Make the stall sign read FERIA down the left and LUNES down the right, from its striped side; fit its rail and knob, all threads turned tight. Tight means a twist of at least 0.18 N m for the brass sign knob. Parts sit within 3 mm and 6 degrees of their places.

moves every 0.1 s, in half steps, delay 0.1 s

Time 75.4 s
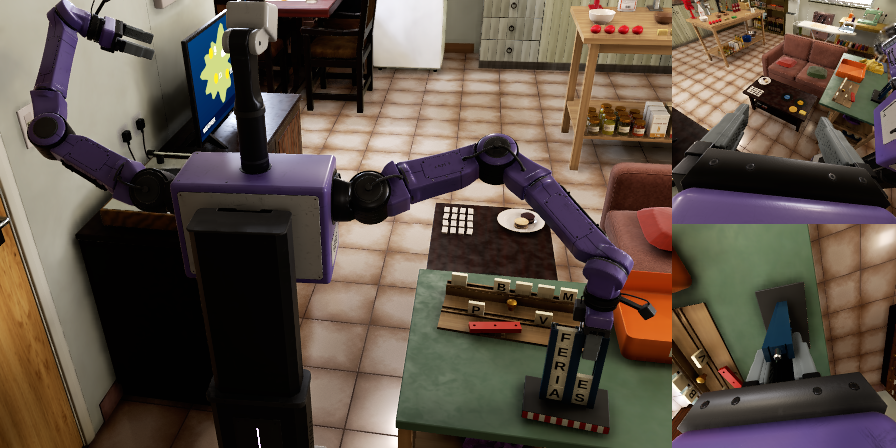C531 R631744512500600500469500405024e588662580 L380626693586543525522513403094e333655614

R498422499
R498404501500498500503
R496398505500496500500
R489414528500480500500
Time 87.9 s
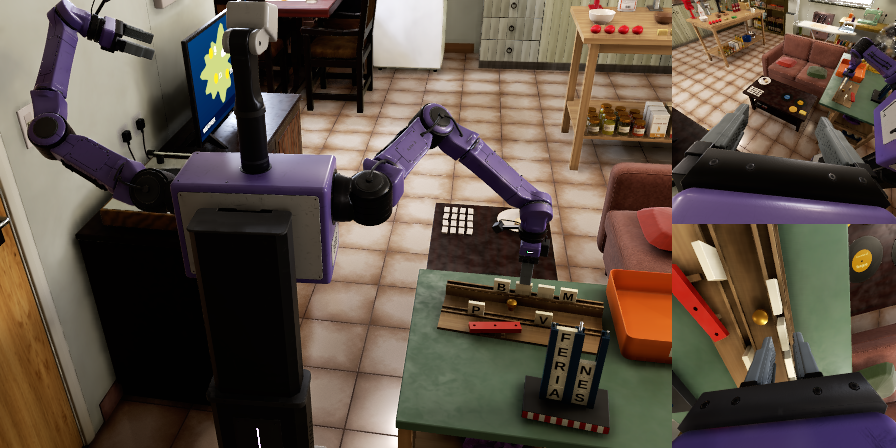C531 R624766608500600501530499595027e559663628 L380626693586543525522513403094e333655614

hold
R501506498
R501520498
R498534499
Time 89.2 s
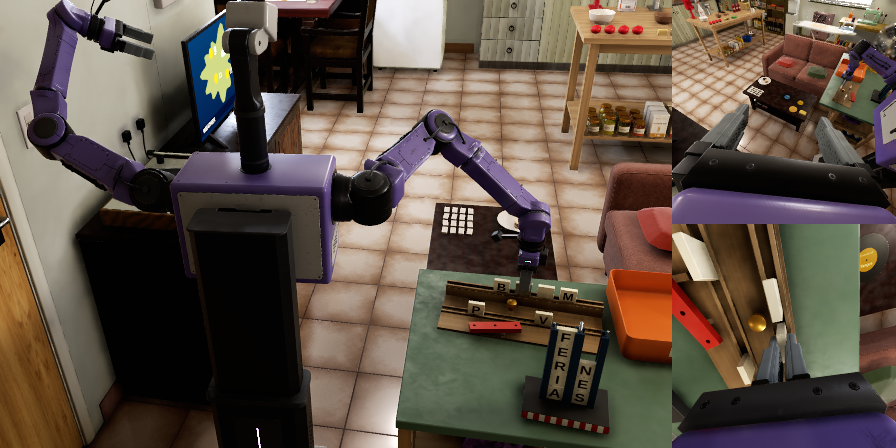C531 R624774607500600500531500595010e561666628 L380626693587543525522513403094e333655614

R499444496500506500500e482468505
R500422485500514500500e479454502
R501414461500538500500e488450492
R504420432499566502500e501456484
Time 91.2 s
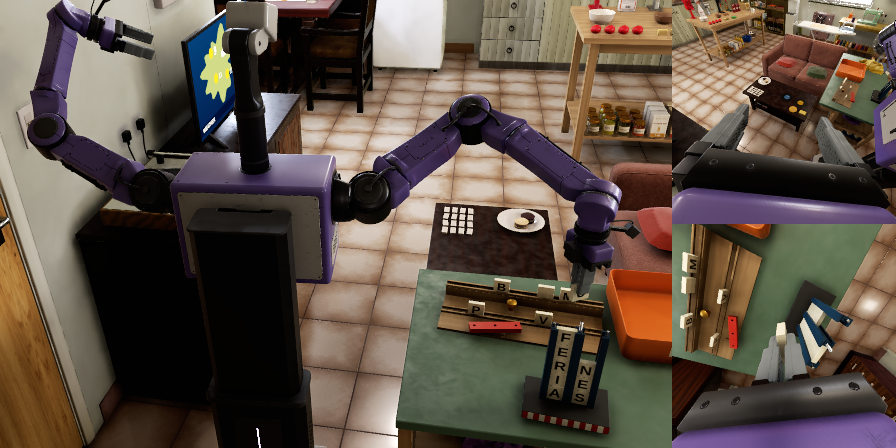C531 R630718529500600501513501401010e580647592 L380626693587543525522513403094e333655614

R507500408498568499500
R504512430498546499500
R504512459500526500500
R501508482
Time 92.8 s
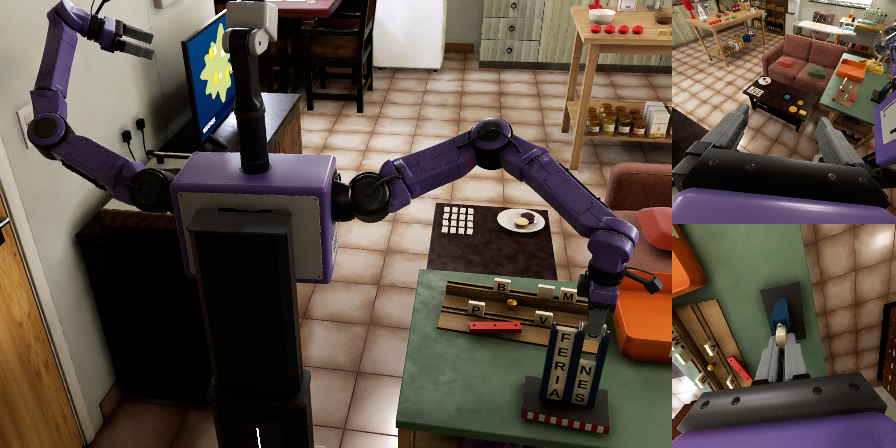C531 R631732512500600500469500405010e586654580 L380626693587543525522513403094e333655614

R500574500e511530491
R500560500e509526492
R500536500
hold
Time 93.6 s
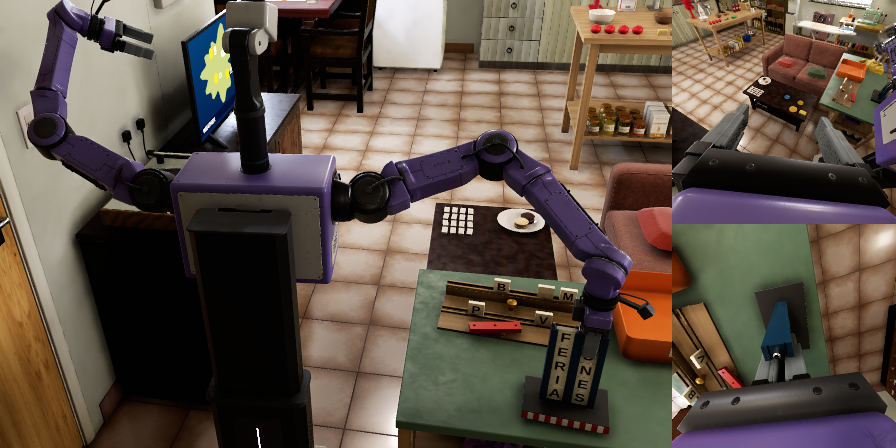C531 R631746512500600499469500405010e588660578 L380626693587543525522513403094e333655614

hold
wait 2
R500496500
R500480500
R500458500
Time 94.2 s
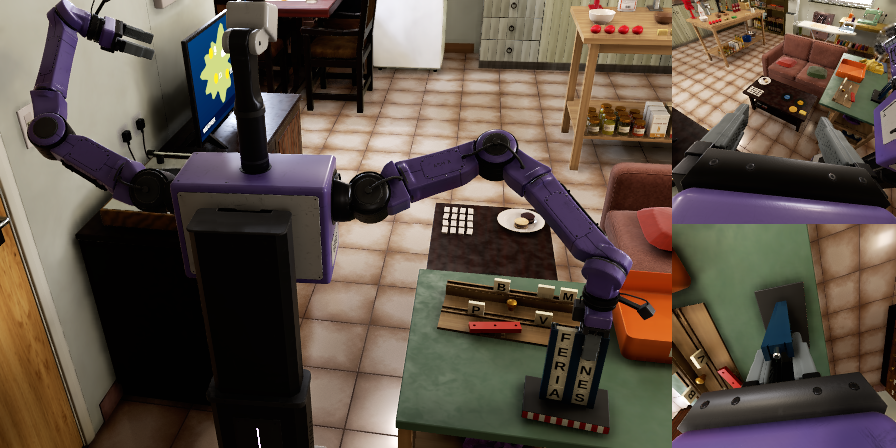C531 R631745512500600499469500405024e588659578 L380626693587543525522513403094e333655614

R500432500
R500412500
R501400504500496500500
R500404513500488500503
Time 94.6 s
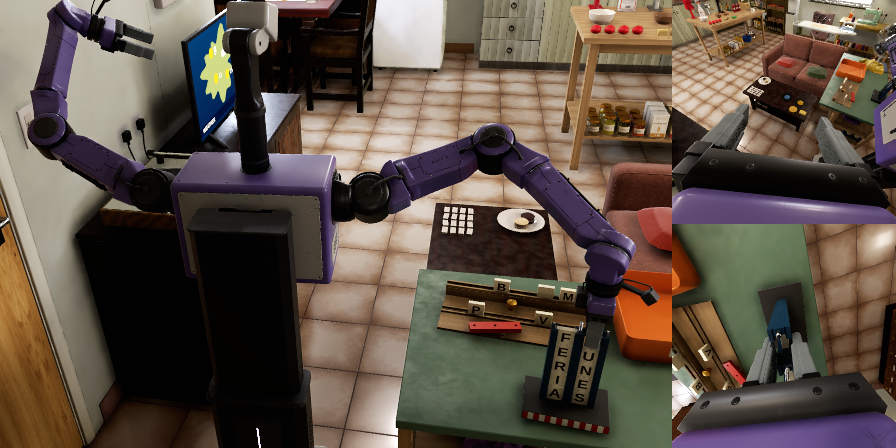C531 R631735512500600499469499405024e587656580 L380626693586543525522513403094e333655614

R505428545500458500500e480468540
R507462581500426500500e474470559
R509498609502402501500e472482573
R510524618499392502500
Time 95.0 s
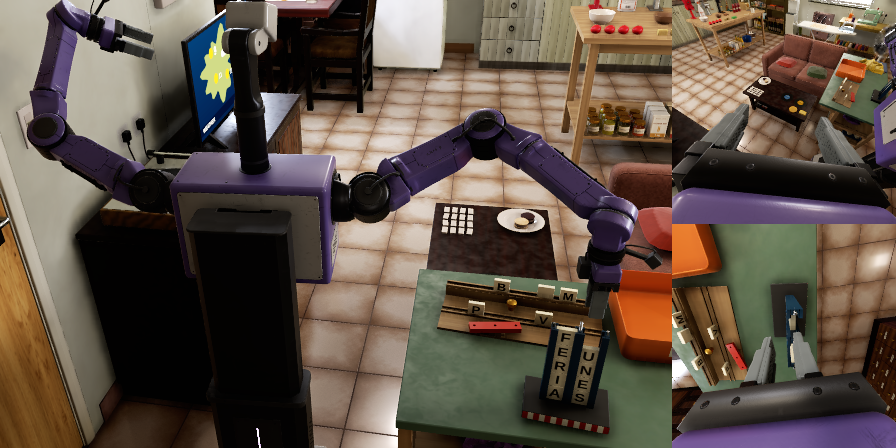C531 R631721522501600499500499400027e581648590 L380626693586543525522513403094e333655614

R509544616499390502500
R510554612500390500500
R509556609502390501500e477506554
R509556609502390501500e478512552
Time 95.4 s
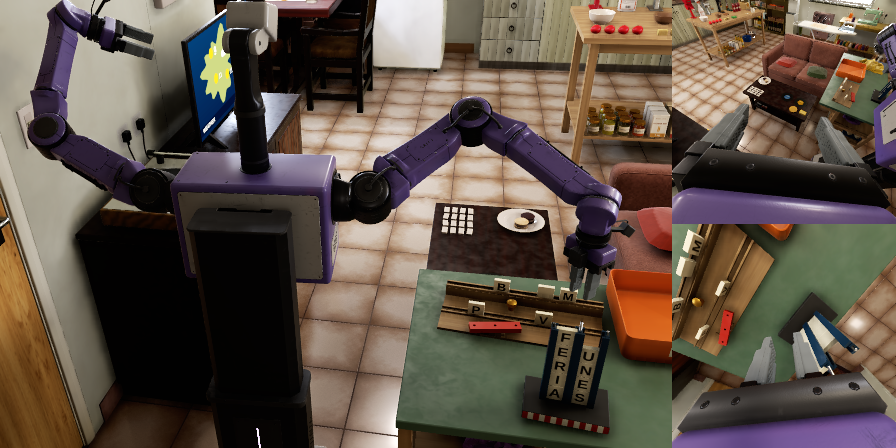C531 R633729543501600499564499423027e576648602 L380626693586543525522513403094e333655614

R509556609499390502500e479514548
R510556612500390500500e478514544
R510556612500390500500e480514540
R509556609502390501500e481518536
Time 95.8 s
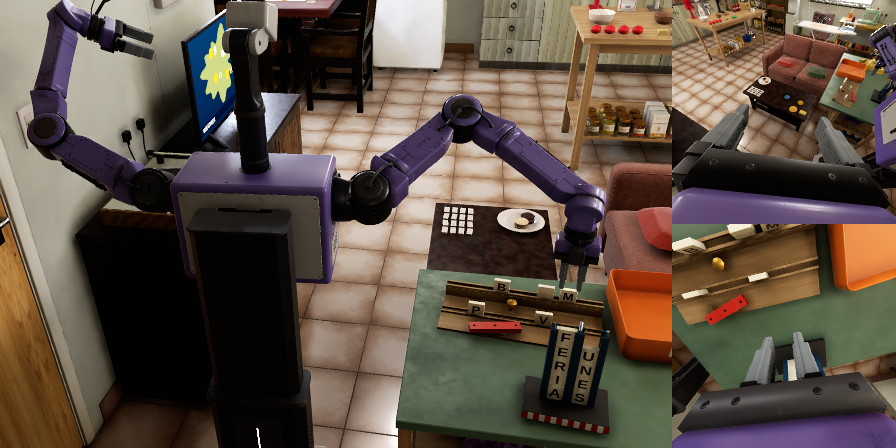C531 R635739564500600500599500483027e572651611 L380626693586543525522513403094e333655614

R509556609502390501500e484520533
R511556610500390500500e486524531
R511556610500392500500e487526529
R509558607500394500500e490530526
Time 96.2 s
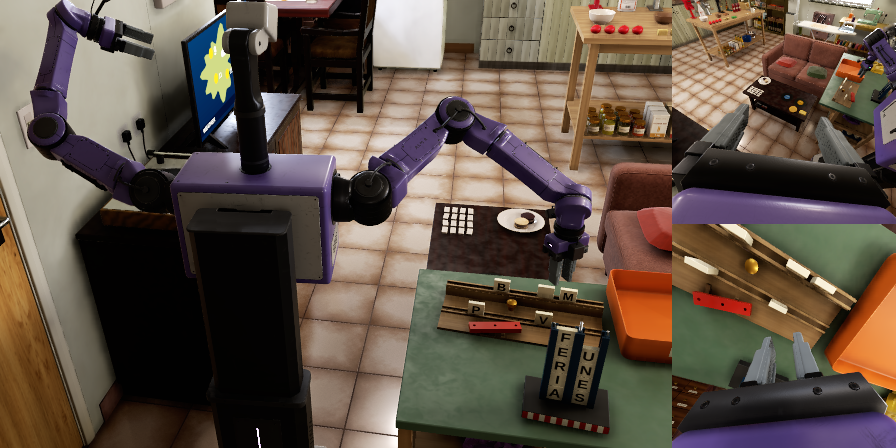C531 R636750584500600500586500551027e569656617 L380626693586543525522513403094e333655614

R507564594500402500500e496536520
R506568577500416500500e504542514
R505562552500438500500e506538508
R504548528502460501500e508530502
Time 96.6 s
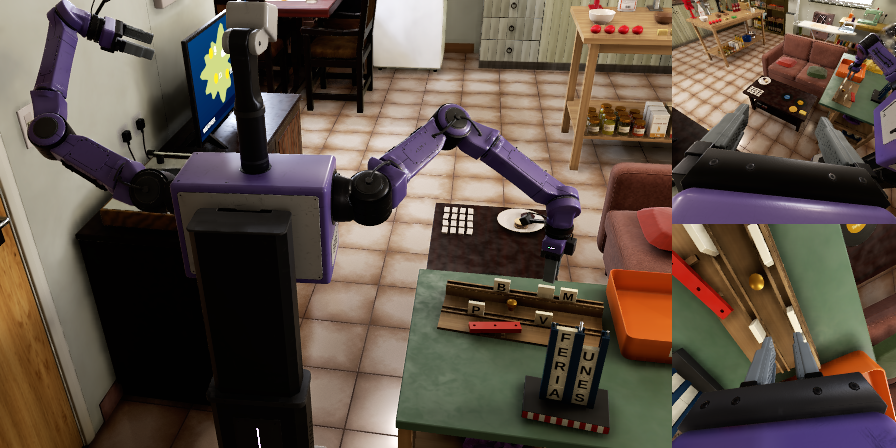C531 R637760599500600499547501588027e569661620 L380626693586543525522513403094e334655614

R501528511
hold
hold
R500498500
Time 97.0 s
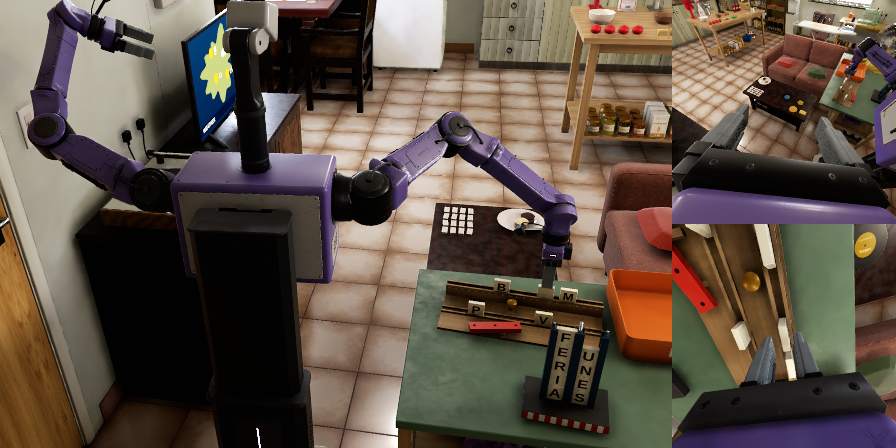C531 R638767603500600500530500595027e570665620 L380626693586543525522513403094e333655614

hold
R502502501
R502514501
R502528501
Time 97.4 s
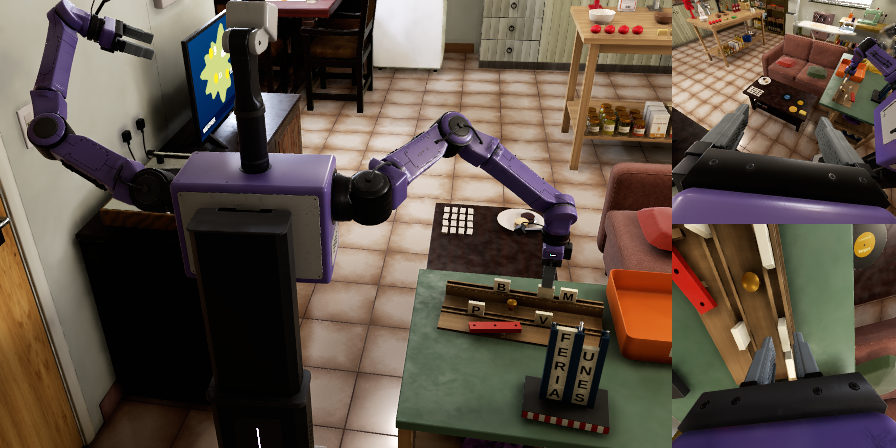C531 R638767603500600500531500595027e570665620 L380626693587543525522513403094e333655614

R500536500
R500536500
R500524500
R500510500501500498473
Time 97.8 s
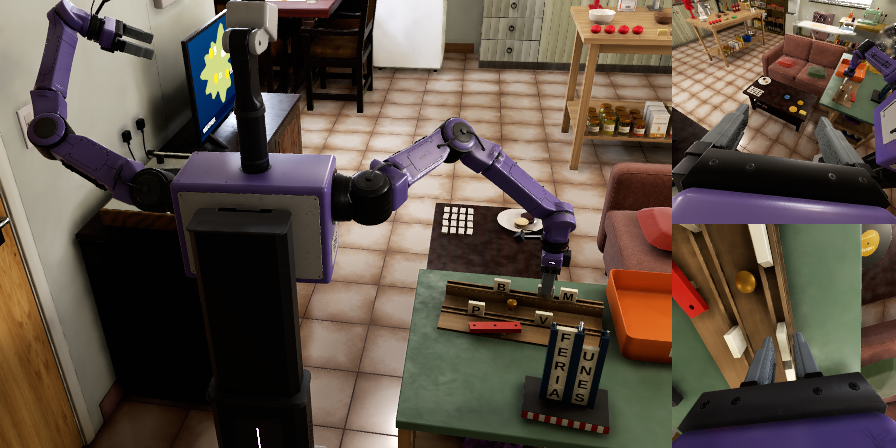C531 R638773603500600500531500595027e572669619 L380626693586543525522513403094e333655614

hold
hold
hold
R500496500
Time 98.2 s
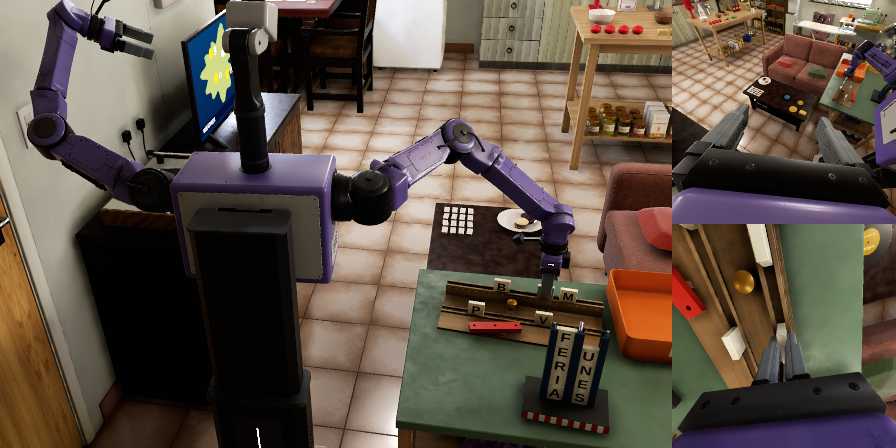C531 R638774603500600500531500595010e571669619 L380626693587543525522513403094e333655614

R500482500
R501462498
R498434491500508500500e486460504
R498416479500522500500e482452503
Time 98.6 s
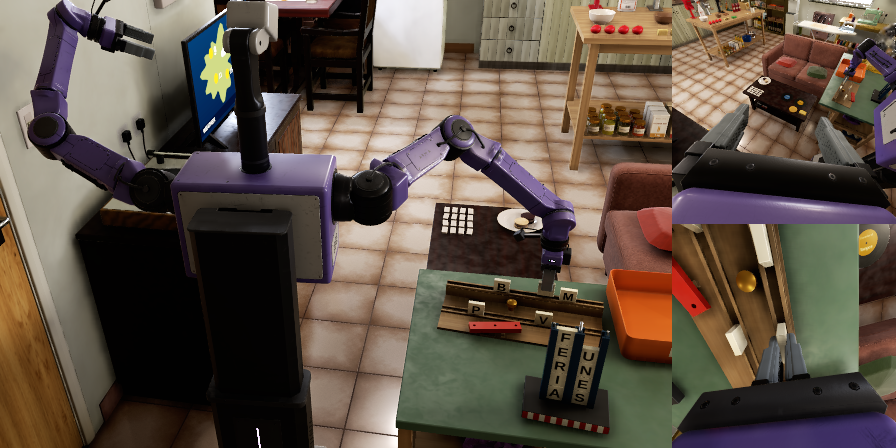C531 R638769603501600500531500595010e571667619 L380626693586543525522513403094e333655614

R496414451500550500500e487450496
R494424425499578502500e496456486
R492436403499598502500e504464478
R492442397499606502500e507470477
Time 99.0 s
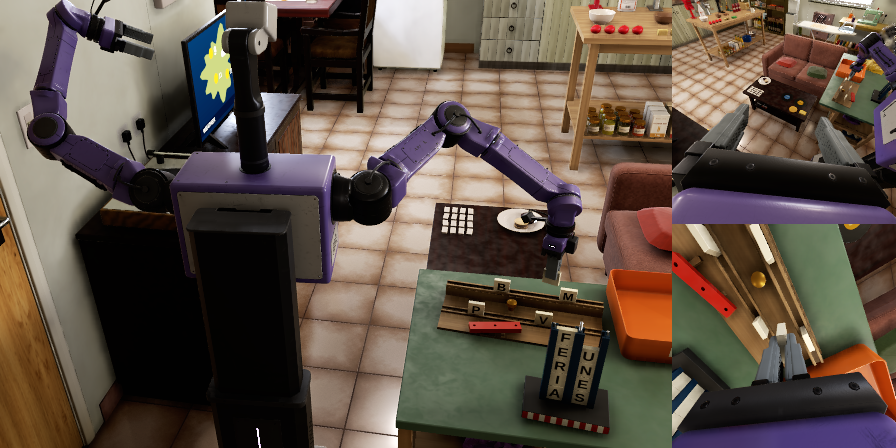C531 R637753591500600500568500573010e569656618 L380626693587543525522513403094e333655614

R492444395500608500500e511472472
R492442395500608500500e513476471
R490442395500608500500e516478467
R490442397500608500500e516482467
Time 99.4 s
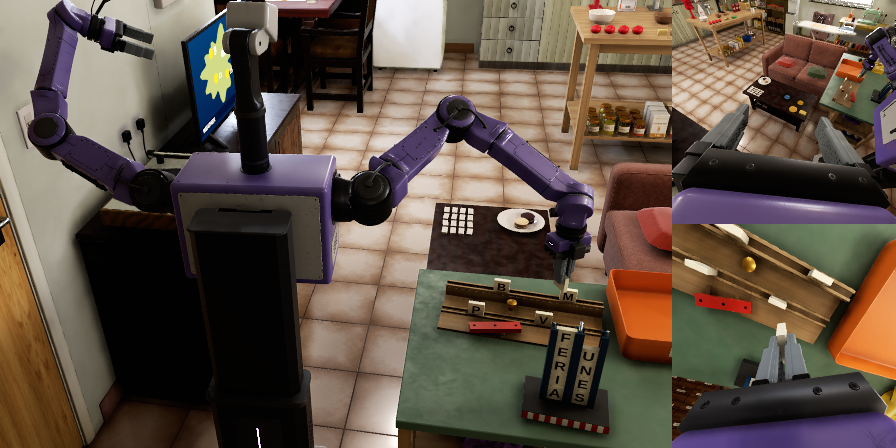C531 R635742572500600500599500513010e571651612 L380626693587543525522513403094e334655614

R492444397500610500500e517484463
R492444397500610500500e519484460
R492442395499608502500e522488456
R490442395499608502500e522490454
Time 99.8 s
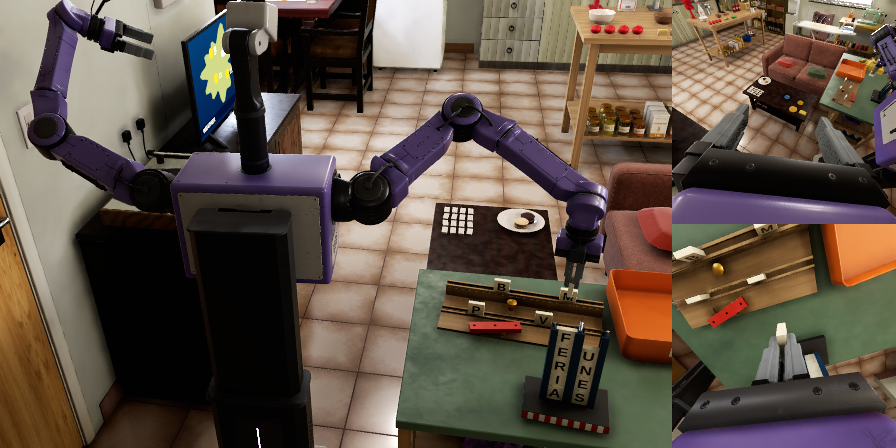C531 R634731553500600500584500446010e574648605 L380626693587543525522513403094e333655614

R492442397499608502500e523494451
R492444397500610500500e522494448
R492444395498608499500e522496442
R492450395498606499500e523498438
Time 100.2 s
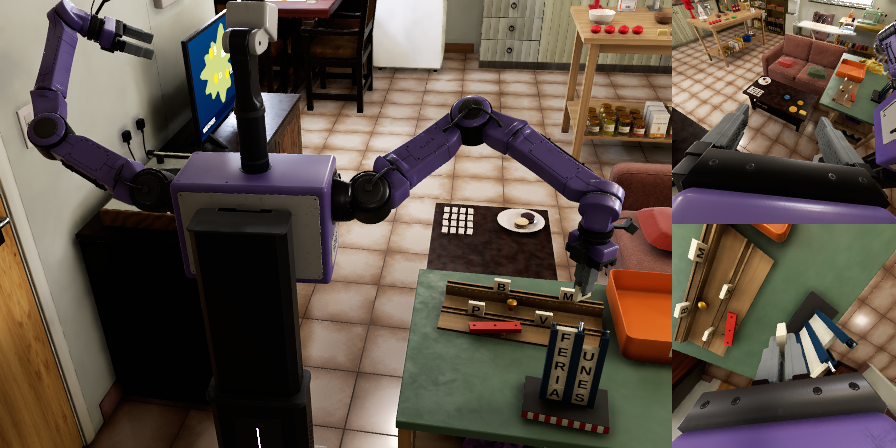C531 R633721533500600501530500405010e579647595 L380626693587543525522513403094e333655614

R492470397500596500500e524508436
R492490403500580500500
R494508423500558500500
R497512447498536499500
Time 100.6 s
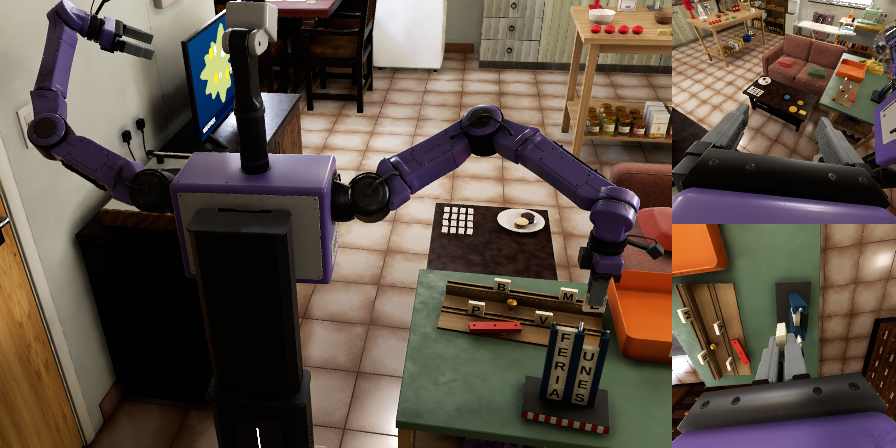C531 R631717516500600501477501403010e583649583 L380626693587543525522513403094e334655614

R500510473498518499500
hold
hold
hold
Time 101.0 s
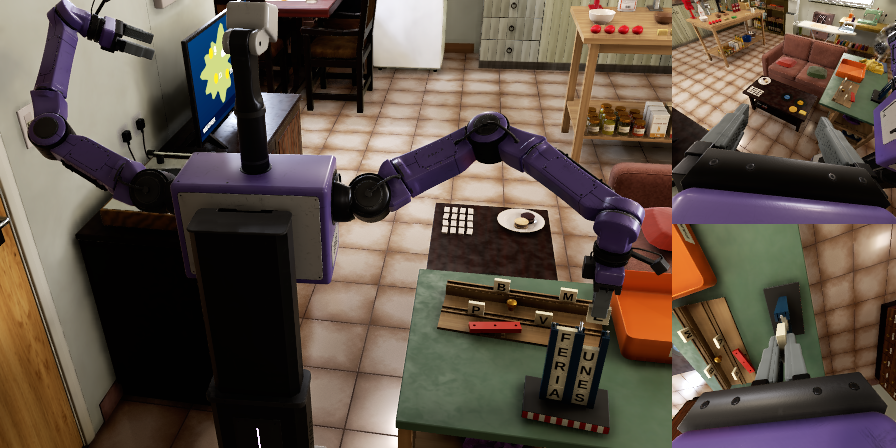C531 R631719512500600500469500405010e584650581 L380626693586543525522513403094e334655614

hold
R498508499500500500505
R498516499
R498530499
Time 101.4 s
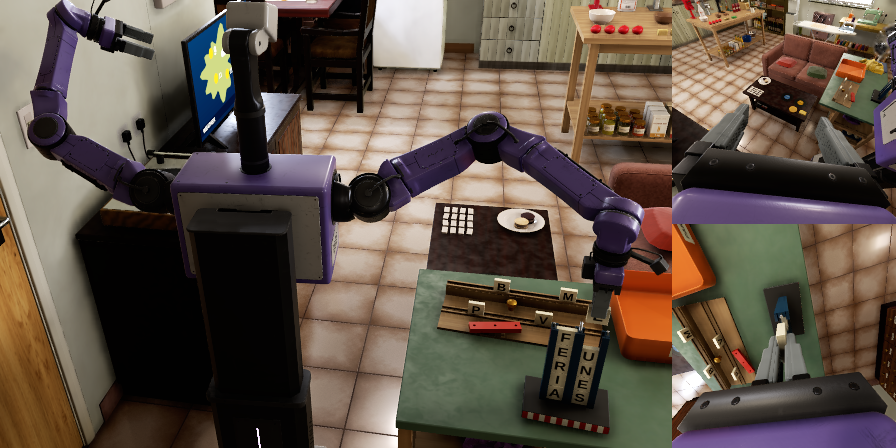C531 R631720512500600500469500405010e584651581 L380626693586543525522513403094e334655614

R498542499
R498554499
R500560500
R500558500
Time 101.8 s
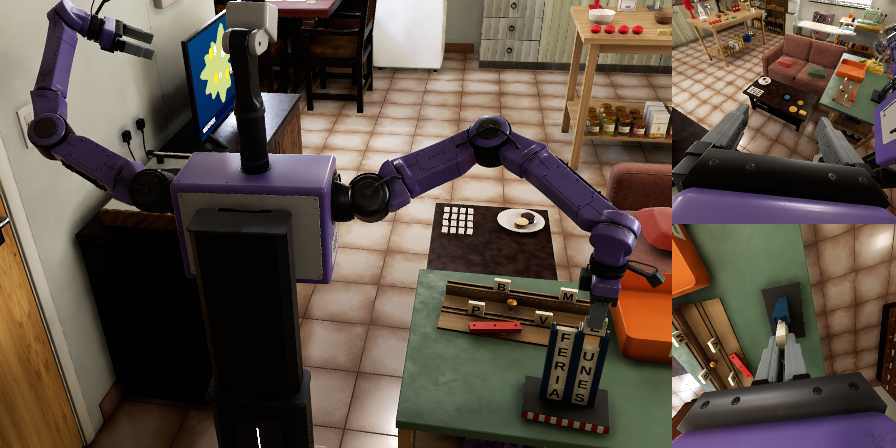C531 R631729512500600500469500405010e586653580 L380626693587543525522513403094e334655614

R500550500
R500530500
R500512500
hold
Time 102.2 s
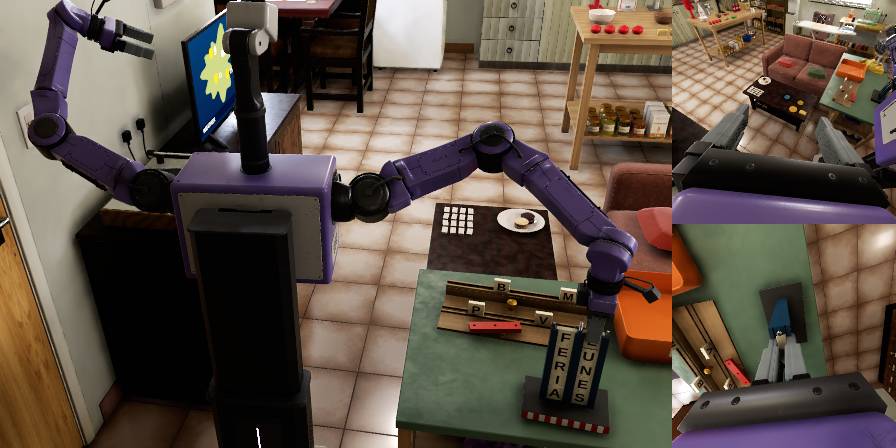C531 R631736512500600500469500405010e587655579 L380626693586543525522513403094e334655614

hold
R500500500
R500500500500500500514
hold
hold
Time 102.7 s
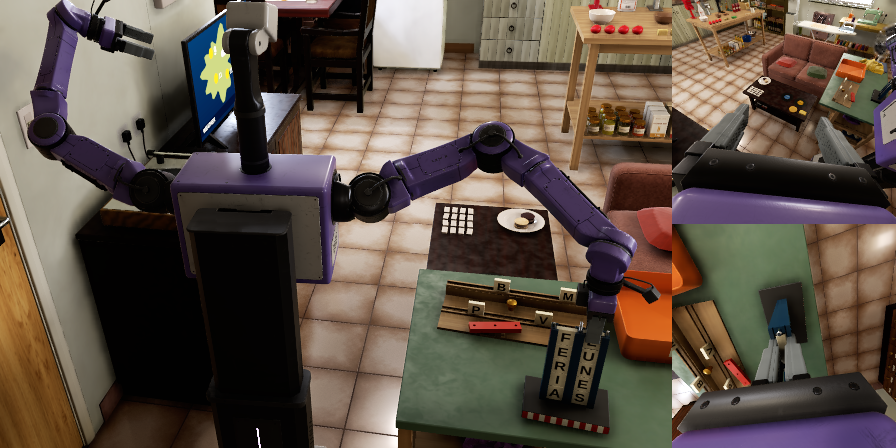C531 R631736512500600500469500405024e587655579 L380626693586543525522513403094e334655614

hold
R500496500
R500480500e498496506
R499458502500500500519e497492511
R496432505
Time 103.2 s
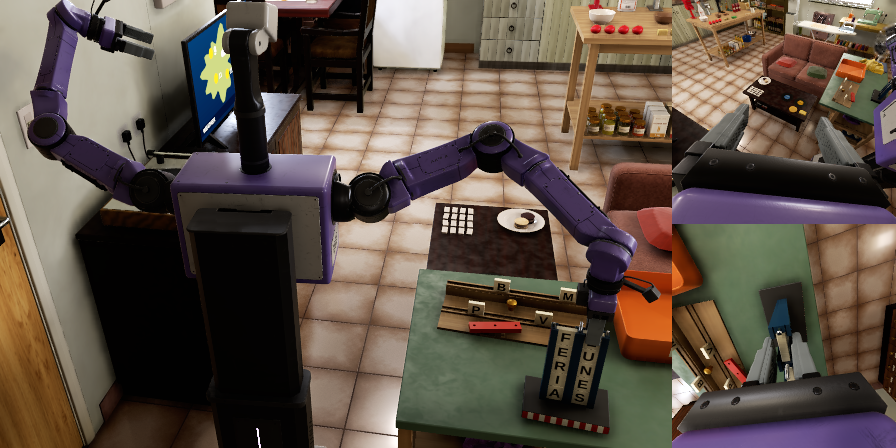C531 R631734512500600500469500405024e586655580 L380626693586543525522513403094e333655614

R491418516
R477432549500496500500
R460464582500492500500
R452506603500490500500e457472594
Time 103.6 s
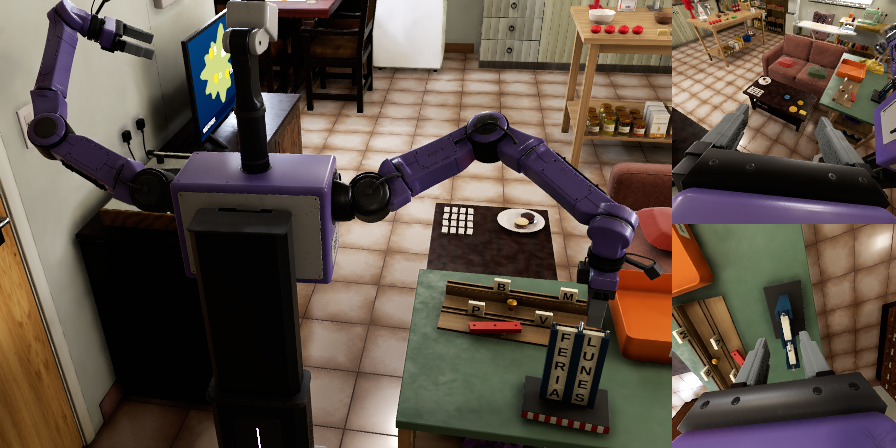C531 R629722515500600500470500405043e583650584 L380626693586543525522513403094e333655614

R451536606500490500500e458488592
R455562599501490502500e464500579
R458578592501490502500e468506565
R460586584501490502500e470508558
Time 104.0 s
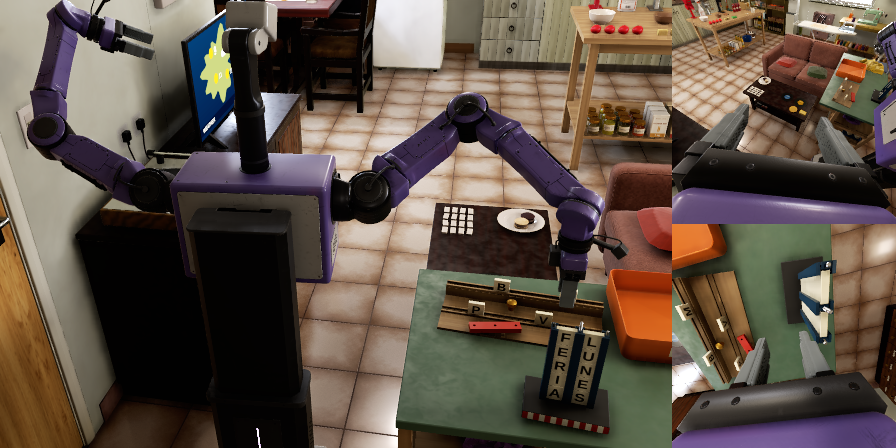C531 R619728536501600500477500403043e574647604 L380626693586543525522513403094e333655614

R460586582502490501500e472512552
R460584584500490500500
R460584584500490500500
R460586584500490500500
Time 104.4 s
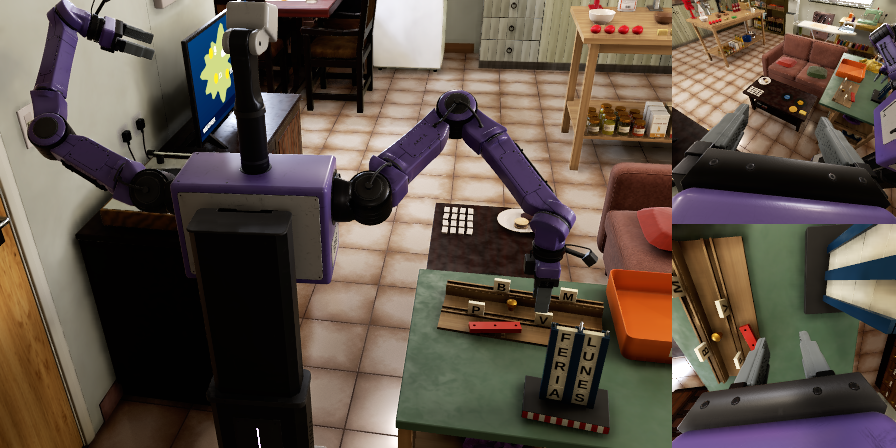C531 R612744551501600500483500401043e569649613 L380626693586543525522513403094e334655614

R462586585502490501500e479516535
R462584585502488501500e479520535
R462584583500490500500
R465588575500490500500
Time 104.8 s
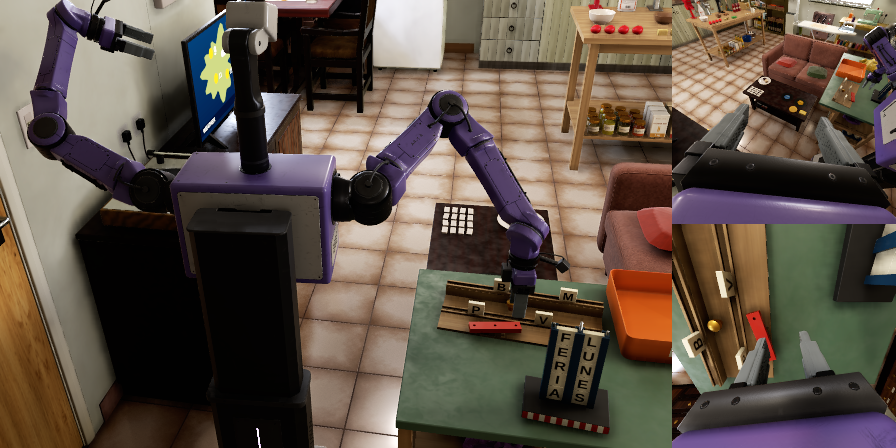C531 R605760567500600500490500400043e565652619 L380626693586543525522513403094e333655614

R470588564500492500500e499532516
R478576546e505534512
R487558528500496500500
R494532513
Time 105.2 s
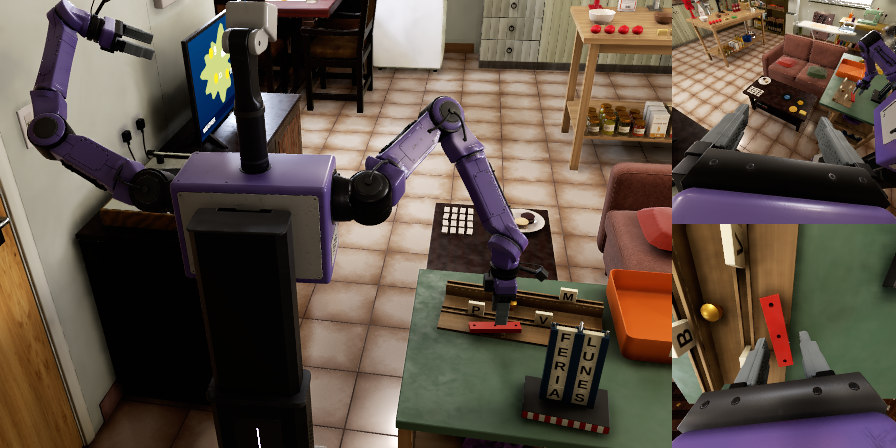C531 R599775578500600500494500400043e565658622 L380626693586543525522513403094e333655614

hold
R500502500
hold
hold
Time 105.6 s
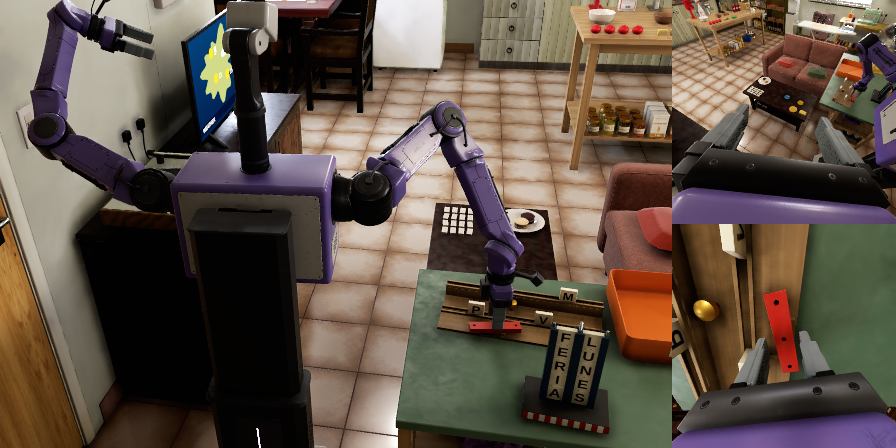C531 R599778579500600500495500400043e565659622 L380626693587543525522513403094e333655614

R500512500
R500524500
R500532500502500501500
R501528498
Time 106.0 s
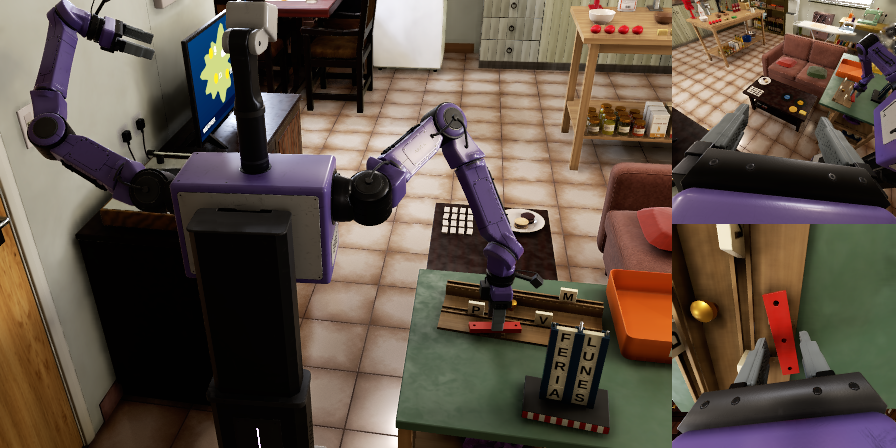C531 R599781579500600500495500400043e567661621 L380626693587543525522513403094e333655614

R501520498
hold
hold
hold
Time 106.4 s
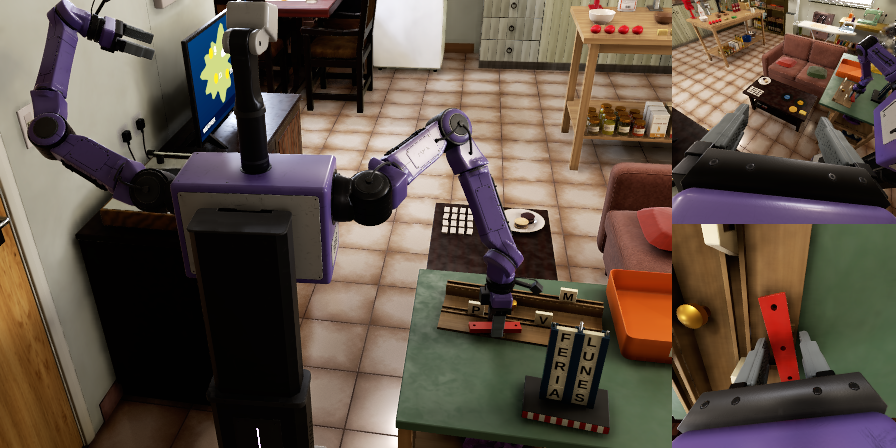C531 R599784579500600501495501400043e569663620 L380626693586543525522513403094e333655614

R499498502500500500460
R499500502500500500460
R500500500500500500460
hold
